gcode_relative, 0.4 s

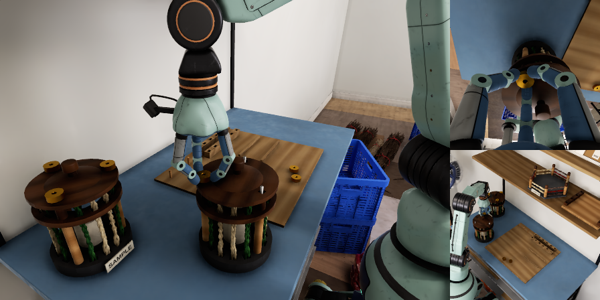R 347 218 990, 0 0 -100, -30 -95 0, 20, tips 0 -17 146, 17 3 145, -15 12 146. Base. Camera 103 558 1258, 44 -77 -47, -87 -50 0

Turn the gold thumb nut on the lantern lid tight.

G91 G1 X0.0 Y0.0 Z0.0 A0.1 B0.1 C-0.1 S30.2
M100 (thumb) -0.5 -15.7 4.8
M100 (index) 21.0 5.8 8.6
M100 (middle) -16.1 15.1 7.7
